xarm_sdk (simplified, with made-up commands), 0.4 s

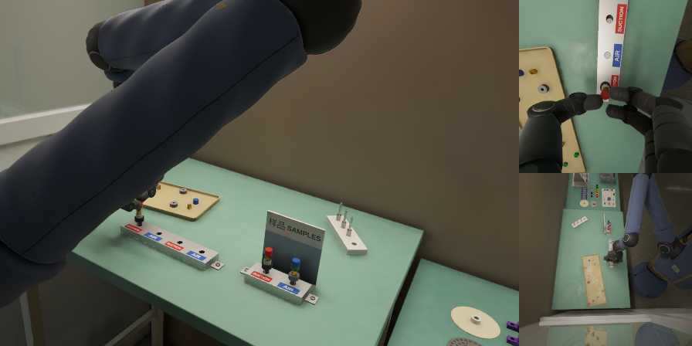R 465 -486 70, 1 0 -100, -69 73 0, 6, tips 0 -15 158, 15 14 160, -15 12 159. Base. Camera -394 -479 501, 88 -30 -37, -28 -95 9
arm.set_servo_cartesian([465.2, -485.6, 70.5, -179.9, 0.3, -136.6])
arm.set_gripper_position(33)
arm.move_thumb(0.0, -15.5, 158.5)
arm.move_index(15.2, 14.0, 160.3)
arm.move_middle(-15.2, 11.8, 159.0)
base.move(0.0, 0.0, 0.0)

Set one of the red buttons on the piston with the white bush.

arm.set_servo_cartesian([465.3, -485.9, 66.8, -179.9, 0.3, -136.6])
arm.set_gripper_position(0)
arm.move_thumb(0.0, -13.2, 157.0)
arm.move_index(15.2, 10.2, 158.9)
arm.move_middle(-15.2, 12.3, 159.1)
base.move(0.0, -0.1, 0.0)
